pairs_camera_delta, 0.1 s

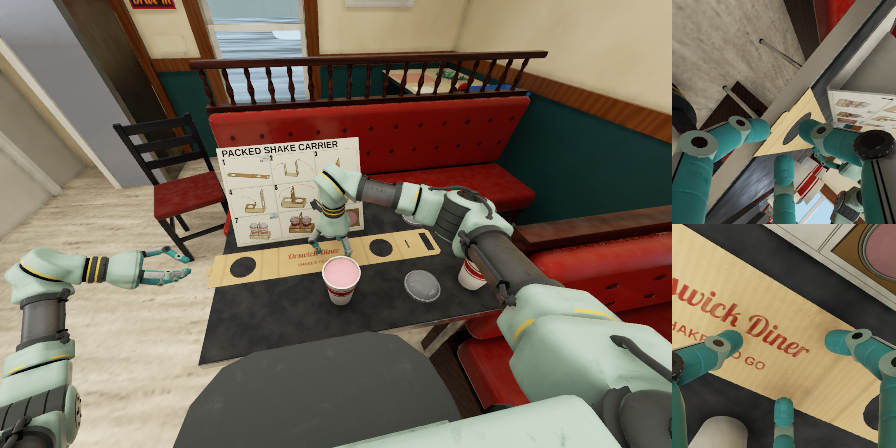R -6 73 686, 0 71 70, 98 -12 13, 75, tips 0 -46 146, 39 23 147, -39 23 147. L -424 124 621, 71 12 70, -17 -93 34, 29, tips 0 22 146, 19 -11 146, -20 -11 147. Base. Camera 566, 0 -71 -71

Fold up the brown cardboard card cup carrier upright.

R: position x=+0 y=+1 z=+1 rotation rx=+0.0 ry=+0.1 rz=+0.2 grip=+1 thumb thumb_x=+0 thumb_y=+1 thumb_z=+0 index index_x=+0 index_y=+0 index_z=+0 middle middle_x=+0 middle_y=+0 middle_z=+0 | L: position x=+0 y=+1 z=+1 rotation rx=-0.4 ry=+0.0 rz=-0.8 grip=-1 thumb thumb_x=+0 thumb_y=+0 thumb_z=+0 index index_x=+0 index_y=+0 index_z=+0 middle middle_x=+0 middle_y=+0 middle_z=+0 | base forward=+0 left=+0 turn_left=+0.0
